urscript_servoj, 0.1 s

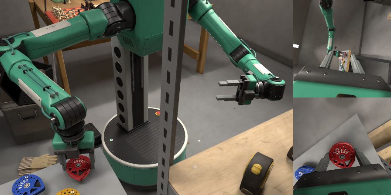R joints -38 85 32 99 84 -84 42, 437 -633 29, -1 -1 -100, 58 81 -2, 75. L joints 51 14 -52 73 -46 85 -171, 541 -73 115, -61 -80 0, 1 0 -100, 54. Torso joints 550. Camera 980 -821 666, -62 53 -58, 65 76 0
servoj([-0.6699, 1.4807, 0.5549, 1.7277, 1.4671, -1.4723, 0.7339]) # right
rq_move(80) # right
servoj([0.8841, 0.2374, -0.9017, 1.2715, -0.8009, 1.4920, -2.9827]) # left
rq_move(131) # left
set_torso([0.550])

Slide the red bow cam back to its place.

servoj([-0.6720, 1.4848, 0.5483, 1.7243, 1.4704, -1.4639, 0.7333]) # right
rq_move(39) # right
servoj([0.8849, 0.2365, -0.9020, 1.2703, -0.8011, 1.4920, -2.9823]) # left
